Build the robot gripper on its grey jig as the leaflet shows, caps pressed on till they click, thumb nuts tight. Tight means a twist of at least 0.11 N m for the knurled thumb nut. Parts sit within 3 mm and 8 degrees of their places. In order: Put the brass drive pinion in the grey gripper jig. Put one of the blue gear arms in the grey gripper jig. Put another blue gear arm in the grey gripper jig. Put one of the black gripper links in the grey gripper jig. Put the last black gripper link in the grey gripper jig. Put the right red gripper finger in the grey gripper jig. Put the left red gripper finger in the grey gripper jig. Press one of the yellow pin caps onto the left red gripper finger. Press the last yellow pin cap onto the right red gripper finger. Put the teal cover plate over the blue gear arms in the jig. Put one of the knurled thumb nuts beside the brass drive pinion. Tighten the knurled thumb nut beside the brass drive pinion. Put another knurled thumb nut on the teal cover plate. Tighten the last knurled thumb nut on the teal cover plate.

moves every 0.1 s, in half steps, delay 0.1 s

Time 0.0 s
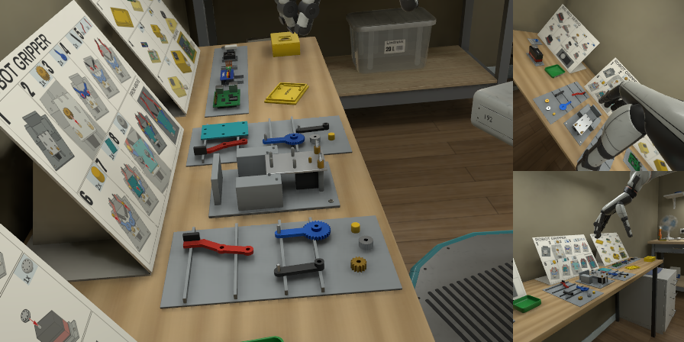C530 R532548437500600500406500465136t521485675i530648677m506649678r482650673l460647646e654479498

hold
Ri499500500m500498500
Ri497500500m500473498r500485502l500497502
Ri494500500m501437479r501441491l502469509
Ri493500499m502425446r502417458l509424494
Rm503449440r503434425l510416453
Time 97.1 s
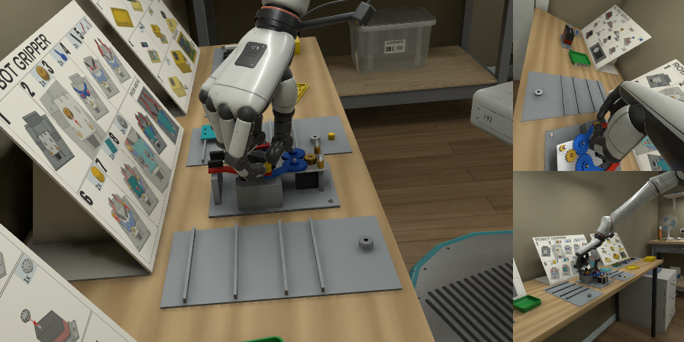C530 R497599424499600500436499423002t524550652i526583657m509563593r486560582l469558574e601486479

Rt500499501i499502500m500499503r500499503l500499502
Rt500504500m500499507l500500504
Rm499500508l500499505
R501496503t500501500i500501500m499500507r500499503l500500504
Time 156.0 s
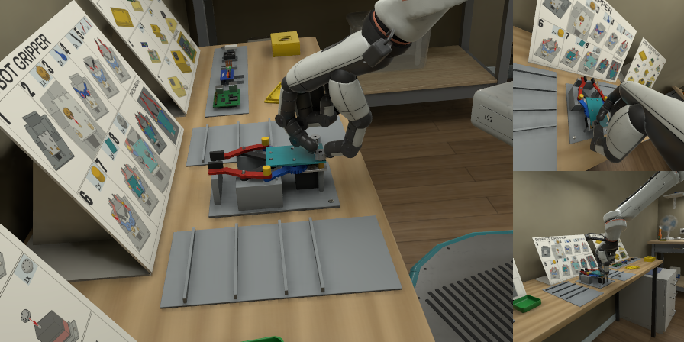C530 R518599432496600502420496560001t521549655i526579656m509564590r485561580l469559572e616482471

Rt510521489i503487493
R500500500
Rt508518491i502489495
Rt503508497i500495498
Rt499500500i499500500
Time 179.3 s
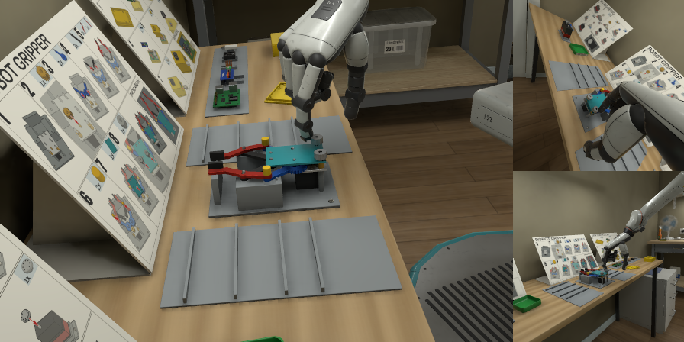C530 R525594451499600499423499436050t521518676i520617678m509562605r486557594l470555584e634477490

R518502501i503491500
R514500496i502497501
R514500492i503498501
R516502488i503501500
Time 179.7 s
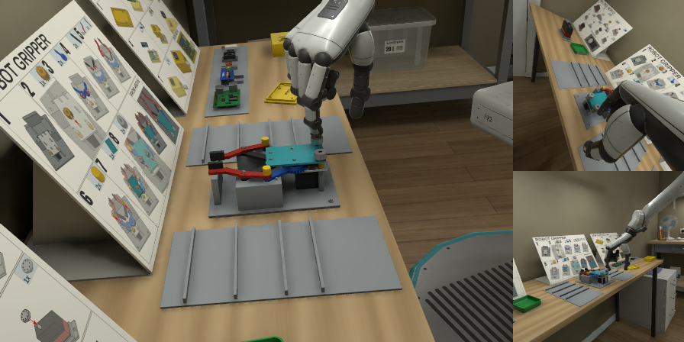C530 R527594452499600500423499436045t521518676i520608678m509562605r486557594l470555584e637477490

R514502487i503505500
R509500489i501508500
R504498489i500509501
R502500488i499510501
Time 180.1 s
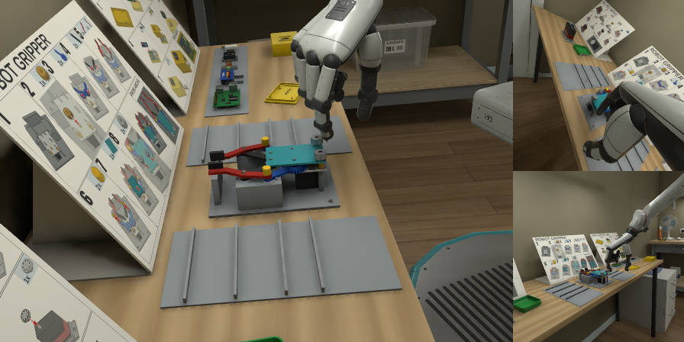C530 R530594449499600500423499436045t521518676i523606678m509562605r486557594l470555584e638477490

R501500487i499512501
R495500488i499514500
R490500490i499515500
R485500494i498515499
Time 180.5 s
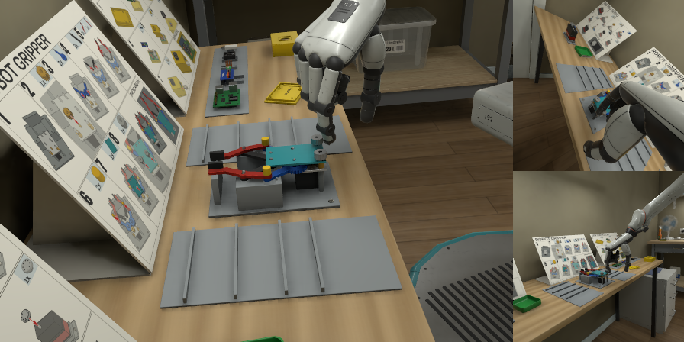C530 R530594447499600500424499435046t521518676i524610678m509562605r486557594l470555584e638477490

R484498500i497514499
R484498505
R486498508i497503500
R488500509i498498501
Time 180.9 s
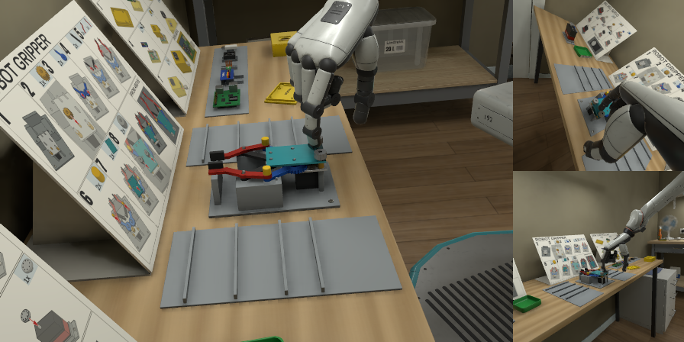C530 R527594446499600500424499435054t521518676i521625677m509562605r486557594l470555584e636477490

R492500510i498495501
R494500510i499493500
R496498511i500491500
R498498512i501490500
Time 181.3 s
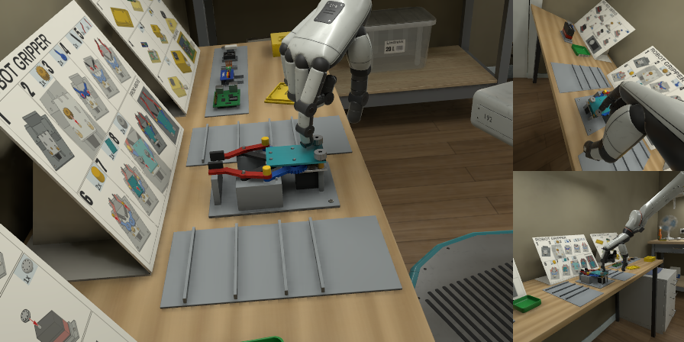C530 R525594448499600499424499435053t521518676i519624678m509562605r486557594l470555584e634477490

R501500514i501489500
R505502512i502489500
R508502511i502489500
R512500507i503489500
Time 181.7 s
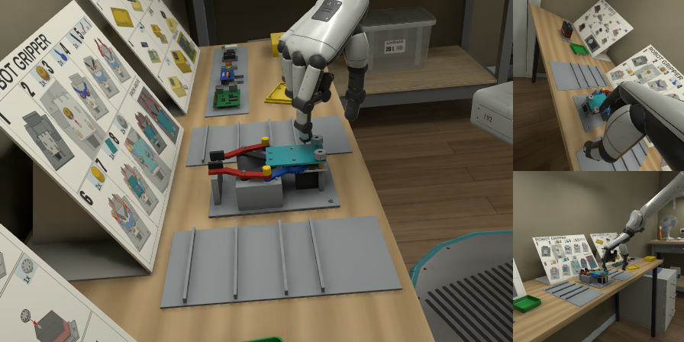C530 R525594451499600499424499436051t521518676i519619678m509562605r486557594l470555584e634477490

R517500503i503490500
R517500498i503492500
R515500494
R516500493i503498500
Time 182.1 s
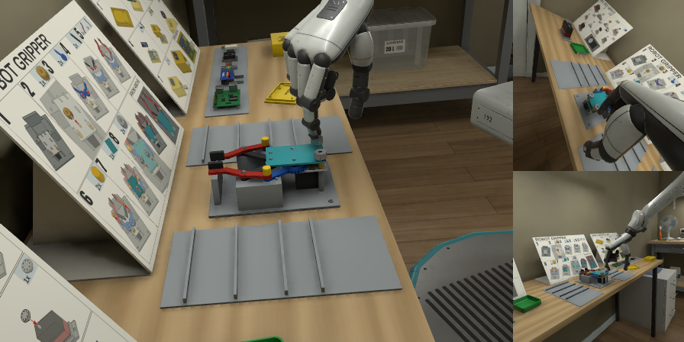C530 R527594452499600500423499436047t521518676i520611678m509562605r486557594l470555584e636477490

R516500488i504499501
R516500484i504500501
R514500483i504505501
R506500485i502508500
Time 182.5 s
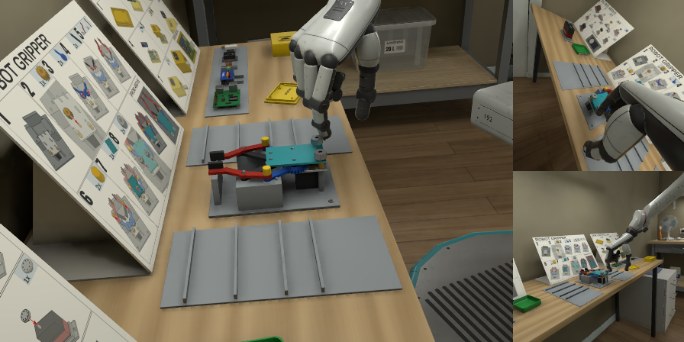C530 R529594450499600500423499436044t521518676i523606678m509562605r486557594l470555584e638477490

R502500488i500509500
R498500487i499511500
R495498488i499513501
R491498491i498514501
